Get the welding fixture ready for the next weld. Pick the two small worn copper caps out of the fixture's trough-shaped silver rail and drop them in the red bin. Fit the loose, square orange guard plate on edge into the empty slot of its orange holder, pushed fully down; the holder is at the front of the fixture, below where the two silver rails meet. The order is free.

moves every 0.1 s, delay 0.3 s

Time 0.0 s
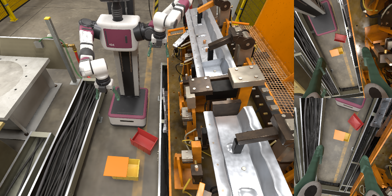C550 R446677398500600500600500493100e415640447 L516654465500600500600500493100e554589510

hold
R500499500 L500499500
R500496500e500496500 L500496500e500496500
R500492500e500492500 L500492500e500491500
R499488500e500488500 L500488501e500487500
R499485501e500485500 L500485501e500484500
R500481501e500482500 L500481500e500481500
R500478500e500478500 L500478500e500479501
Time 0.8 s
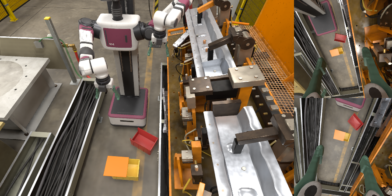C550 R446675398500600500600500493100e415638447 L516652464500600500600500493100e554587510

R500475500e500475500 L500475500e499478502
R500474500e500475500 L500475500e499478502
R500476500e500477500 L499476500e499479501
R500481500e500481500 L499480500e500480500
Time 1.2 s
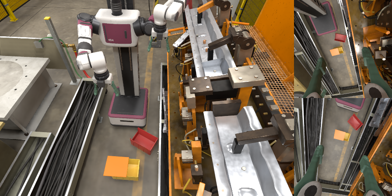C550 R446666398500600500600500493100e415630447 L516643465500600500600500493100e554579510

R500482500e500482500 L500482500e500481500
R500480500e500480500 L500481500e500481500
R500480500e500481500 L500481500e500481500
R500482500e500482500 L500482501e501481500
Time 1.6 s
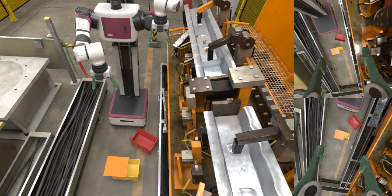C550 R446656398500600500600500493100e415620446 L516633465500600500600500493100e554569510

R500481500e500481500 L500480501e501481500
R500480500e500480500 L500480500e500480500
R500481500e500481500 L500481500e500480499
R500480500e500480500 L500480500e500480500
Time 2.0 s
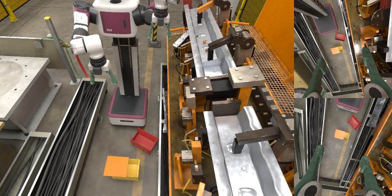C550 R446647398500600500600500493100e415611446 L516624465500600500600500493100e554561510

R500480500e500481500 L500480500e500480500
R499479501e500480500 L500479500e500480500
R499479501e500480500 L500480500e500480500
R500481500e500481500 L500481500e500480500
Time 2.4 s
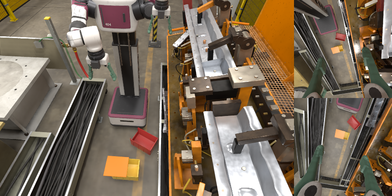C550 R446638398500600500600500493100e415602447 L516615465500600500600500493100e554552510

R500480500e500480500 L500480501e500480500
R500479500e500479500 L499479500e500479500
R500480500e500480500 L499481500e500479500
R500481500e500481500 L500481500e500480500
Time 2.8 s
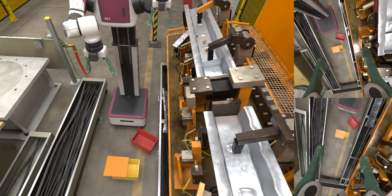C550 R446629398500600500600500493100e415593446 L516606465500600500600500493100e554543510

R500481500e500480500 L500480500e501481500
R500481500e500481500 L500480500e501481500
R500480500e500480500 L500480500e500480500
R500479500e500480500 L500480500e500480500
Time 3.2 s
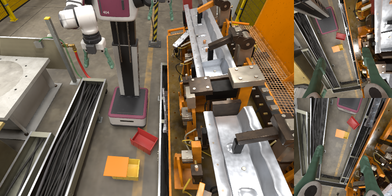C550 R446620398500600500600500493100e415584446 L516597465500600500600500493100e554533510

R500480500e500481500 L500481501e500480500
R500480501e500480500 L500480501e500480500
R500480501e500480500 L500480500e500480500
R500481500e500481500 L500481500e500480500
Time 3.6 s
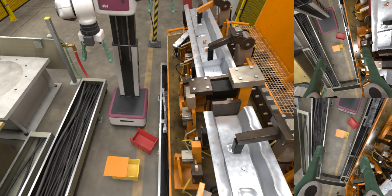C550 R446611398500600500600500493100e415575447 L516588464500600500600500493100e554524510

R500484500e500483500 L500483500e500480499
R499487500e500487500 L499487500e501483498
R499491500e500491500 L499491500e501489499
R500495500 L500495500e500495500
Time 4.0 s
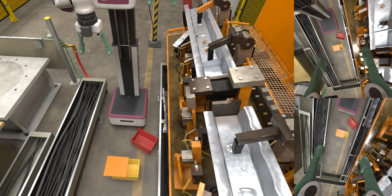C550 R446602398500600500600500493100e415566447 L516580465500600500600500493100e554516510

hold
hold
hold
hold
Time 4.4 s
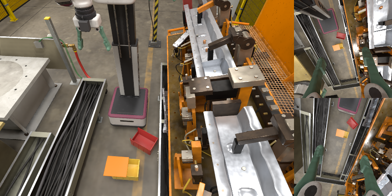C550 R446598398500600500600500493100e415562447 L516576465500600500600500493100e554510509

hold
L498501500500499501500
L492504499501496505500
L485509497502492511500
L478513495503486517500
L471514494506480523500
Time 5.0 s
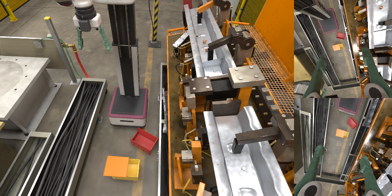C550 R446598398500600500600500493100e415562447 L516576464499600500600501494100e554510509

L466513491509474528500
L464511487513467532500
L465507482517460534500
L471504476523453536500
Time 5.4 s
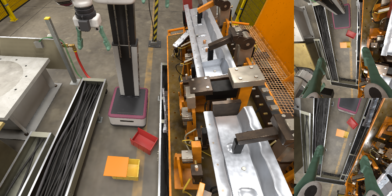C550 R446598398500600500600500493100e415562447 L506581462474597502596525515100e560517505

L483503469529447538500
L499506462534443538500
L518514459538440538500
L536526462541438537500
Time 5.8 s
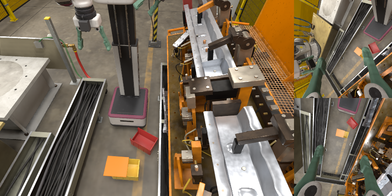C550 R446598398500600500600500493100e415562447 L492585454430571493547553571100e570534502

L551539470543438536500
L563551484543439534500
L569561501542441532500
L568566519539443529500
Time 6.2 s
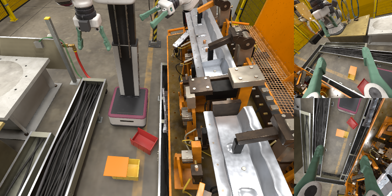C550 R446598398500600500600500493100e415562447 L500591437422538451447501585100e577559513

L562565534536447525500
L553559546532452521500
L543550549527458516500
L532541548522466512500
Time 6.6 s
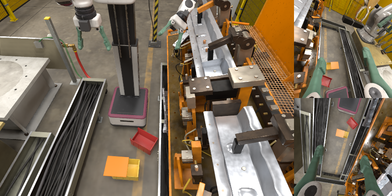C550 R446598398500600500600500493100e415562447 L529617438461547421425433497100e573575536

L522530540517474509500
L514519528512482506500
L507509515507490503500
L503503505
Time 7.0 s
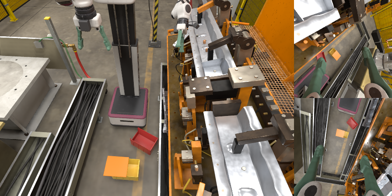C550 R446598398500600500600500493100e415562447 L547640459493571430470432434100e565579553

hold
hold
hold
L504500503502499497460
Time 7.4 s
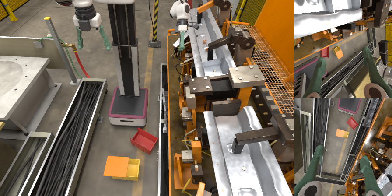C550 R446598398500600500600500493100e415562447 L551645467499578438487438423100e562578557

L510500506504498493460
L516500509505497490460
L521500511507496488500
L524501513508495487500
